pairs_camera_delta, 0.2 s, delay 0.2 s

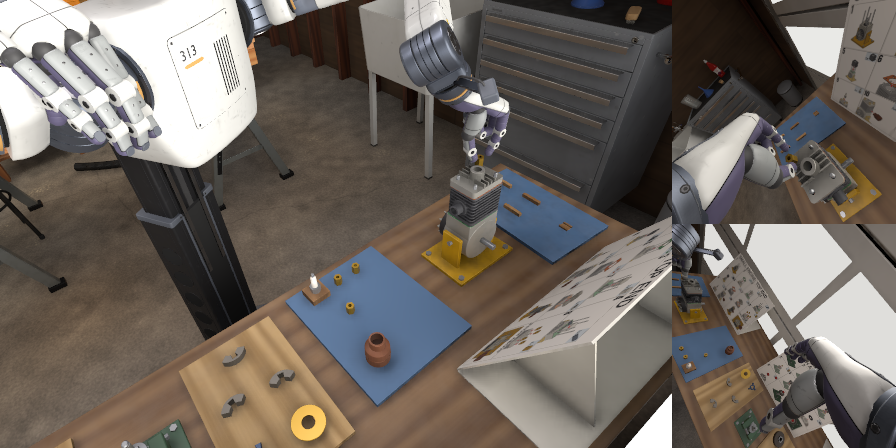R -221 -96 402, 11 74 66, 91 20 -37, 96, tips 15 -12 123, 21 106 124, 4 106 125, -13 107 122, -28 104 102. L 257 -128 764, 11 74 66, -89 37 -28, 10, tips 16 -29 124, 15 -64 126, 6 -44 71, -10 -40 65, -22 -40 58. Base. Camera 668, -10 -74 -67

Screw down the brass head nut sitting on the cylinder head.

R: position x=+0 y=+0 z=+0 | L: position x=-1 y=+2 z=+2 rotation rx=-0.8 ry=-9.6 rz=-8.0 grip=-1 thumb thumb_x=+0 thumb_y=+0 thumb_z=+0 index index_x=+0 index_y=+1 index_z=+0 middle middle_x=+0 middle_y=+0 middle_z=+1 ring ring_x=+0 ring_y=+0 ring_z=+0 little little_x=+1 little_y=+1 little_z=+2 | base forward=+0 left=+0 turn_left=+0.0
